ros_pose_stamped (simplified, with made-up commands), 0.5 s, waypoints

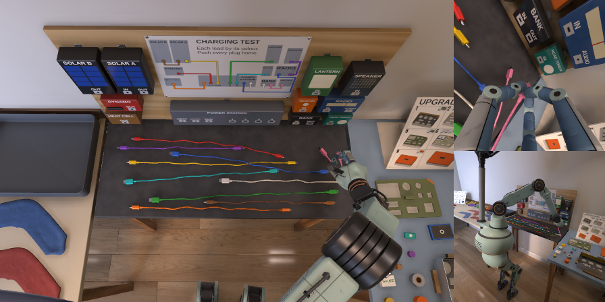R 571 -318 873, 82 12 -56, 39 -83 41, 4, tips 0 -14 146, -1 -1 139, -13 7 146. Base. Camera 172 38 1877, 35 3 -94, 10 -100 1
pose: {position: {x: 0.5708, y: -0.3176, z: 0.8727}, orientation: {x: 0.837, y: 0.282, z: 0.461, w: 0.087}}
gripper: {position: 0.0039}
thumb: {thumb_x: 0.0000, thumb_y: -0.0141, thumb_z: 0.1461}
index: {index_x: -0.0012, index_y: -0.0010, index_z: 0.1387}
middle: {middle_x: -0.0125, middle_y: 0.0067, middle_z: 0.1458}
base: {forward: 0.0000, left: 0.0000, turn_left: 0.000}

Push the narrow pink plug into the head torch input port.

pose: {position: {x: 0.6576, y: -0.3002, z: 0.8484}, orientation: {x: 0.852, y: 0.227, z: 0.457, w: 0.114}}
gripper: {position: 0.0000}
thumb: {thumb_x: 0.0000, thumb_y: 0.0003, thumb_z: 0.1389}
index: {index_x: -0.0025, index_y: -0.0019, index_z: 0.1376}
middle: {middle_x: 0.0007, middle_y: -0.0100, middle_z: 0.1348}
